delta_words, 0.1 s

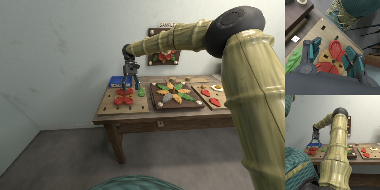R -73 335 516, 5 84 -55, -90 -20 -39, 74. Camera 405, 0 60 80, 100 0 0

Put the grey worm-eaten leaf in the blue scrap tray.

R right 42 up 1 near 6 tipaway 5 ccw 19 tipleft 11
